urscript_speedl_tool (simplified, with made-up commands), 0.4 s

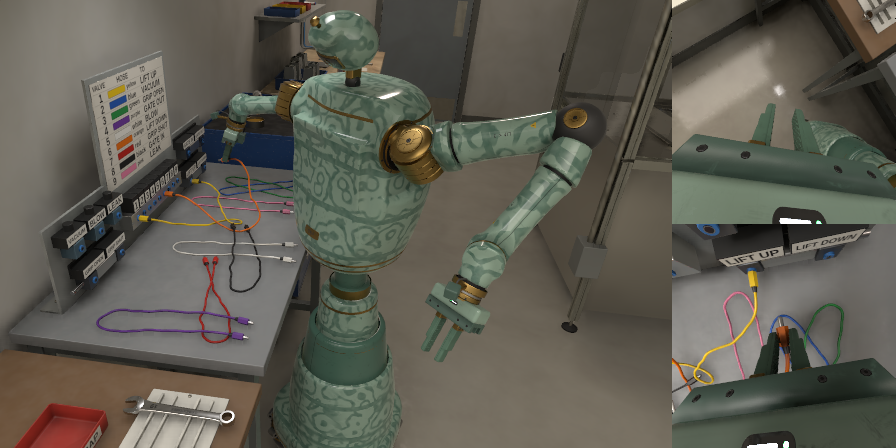R -376 690 1772, -31 95 1, 6 1 100, 16. L 225 673 751, -40 87 -30, -60 0 80, 25. Base. Camera 827, 2 47 88, 100 -5 0

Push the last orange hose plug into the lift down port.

right: speedl(in_tool([0.011, 0.181, 0.149, -0.06, 0.33, 0.13]), a=5)
right: rq_move(255)
left: speedl(in_tool([-0.001, 0.000, -0.001, 0.00, 0.00, 0.00]), a=5)
left: rq_move(197)
set_base([0.000, 0.000, 0.000])
